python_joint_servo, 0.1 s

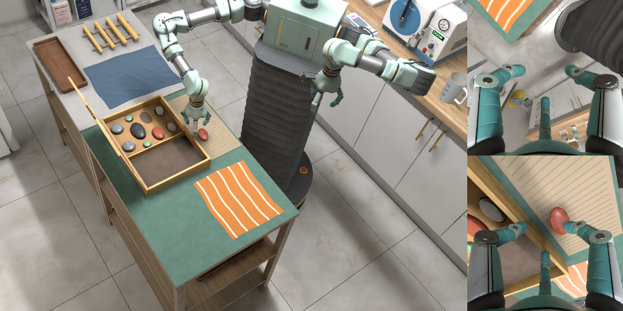R joints 77 53 -105 113 -132 83 135, 421 -270 78, 0 0 -100, 9 100 0, 66, tips 0 -41 146, 35 21 146, -35 21 146. L joints 118 46 -87 125 -102 120 -90, 358 193 422, 0 0 -100, -64 -77 0, 73, tips 0 45 146, 39 -22 146, -39 -22 146. Torso joints 496. Base. Camera 1543 291 1604, -56 -19 -81, -42 90 9
right.servo_j([1.344, 0.920, -1.829, 1.964, -2.307, 1.450, 2.362])
right.gripper.move(0.066)
right.move_thumb(0.000, -0.041, 0.146)
right.move_index(0.035, 0.021, 0.146)
right.move_middle(-0.035, 0.021, 0.146)
left.servo_j([2.056, 0.805, -1.526, 2.174, -1.786, 2.097, -1.567])
left.gripper.move(0.073)
left.move_thumb(0.000, 0.045, 0.146)
left.move_index(0.039, -0.022, 0.146)
left.move_middle(-0.039, -0.022, 0.146)
torso.move(0.496)
base.move(0.000, 0.000, 0.000)

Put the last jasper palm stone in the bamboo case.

right.servo_j([1.302, 0.856, -1.853, 1.991, -2.365, 1.431, 2.481])
right.gripper.move(0.067)
right.move_thumb(0.000, -0.042, 0.147)
right.move_index(0.036, 0.020, 0.147)
right.move_middle(-0.036, 0.021, 0.146)
left.gripper.move(0.074)
left.move_thumb(0.000, 0.045, 0.147)
